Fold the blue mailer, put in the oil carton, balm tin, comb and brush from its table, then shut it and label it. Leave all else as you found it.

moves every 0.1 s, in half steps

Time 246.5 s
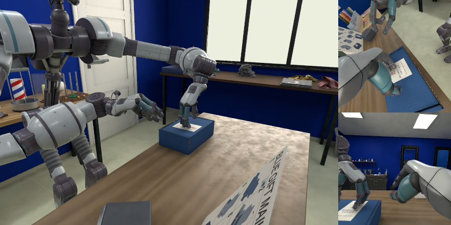C519 R486572447585553500543432440007t522539653i523578655m509555592e347586384 L522588481510598514556483581062t521483653i530400654m506401654e510526601

L534502552
L530502550
L508504543i500502500
L484504536
L469504529i500502499e486482532
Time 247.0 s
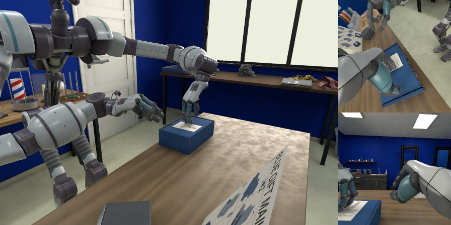C519 R486572447585553500543432440007t522539653i523578655m509555592e347586384 L524588493510599514556483581062t521483653i530400655m506401654e505523611

L464502518
L463502492i500501500
L460502464
L462502449i500499500
L464498449
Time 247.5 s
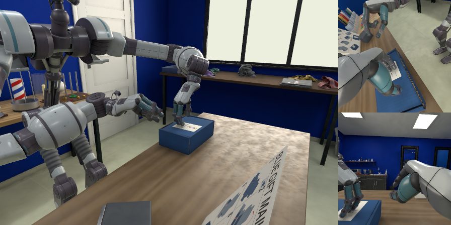C519 R486572447585553500543432440007t522539653i523578655m509555592e347586384 L513589486510598514556483581061t521483653i530402655m506401654e506523609

L477486467
L493468493
L513442522498496501500
L532428546497490502500
L549438566492478503500e466452573
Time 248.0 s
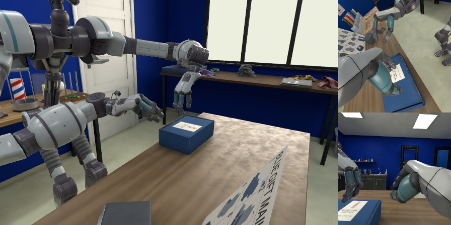C519 R486572447585553500543432440007t522539653i523578655m509555592e347586384 L516576490509599513551484584062t521483653i530400655m506401654e505520611

L556462583489466505500
L563474593486460505500
L566482600486460505500
L570484607486460505500
L569488605486462505500
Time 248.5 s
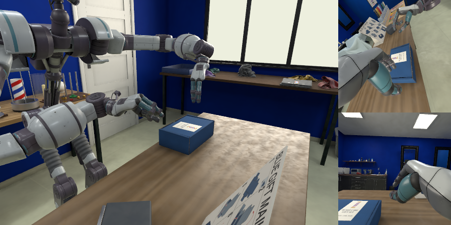C519 R486572447585553500543432440007t522539653i523578655m509555592e347586384 L533570516501600502518498598062t521483653i530400655m506401654e489508636

L543492568491476501500
L514498524
L502502499
hold
hold
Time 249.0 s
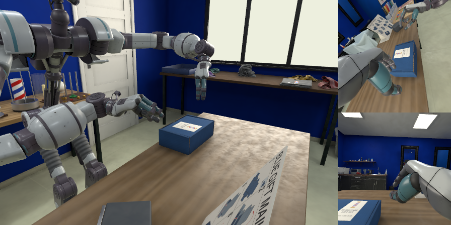C519 R486572446585553500543432440007t522539653i523578655m509555592e347586384 L537569521500600500511500599062t521483653i530400655m506401654e483504642

hold
L498498501
L496498501
R500500500
hold
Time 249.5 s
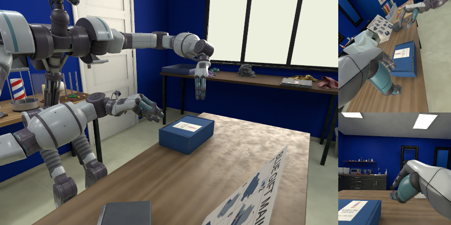C519 R486572447585553500543432440007t522539653i523578655m509555592e347586384 L536569522500600500511500599062t521483653i530400655m506401654e482503642

hold
hold
hold
hold
hold
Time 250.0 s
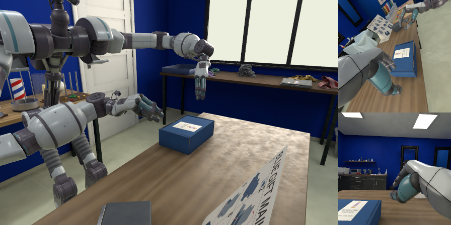C519 R486572447585553500543432440007t522539653i523578655m509555592e347586384 L536569522500600500511500599062t521483653i530400655m506401654e482503642

hold
hold
hold
hold
hold
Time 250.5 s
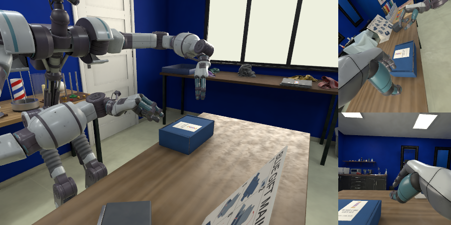C519 R486572447585553500543432440007t522539653i523578655m509555592e347586384 L536569522500600500511500599062t521483653i530400655m506401654e482503642

done
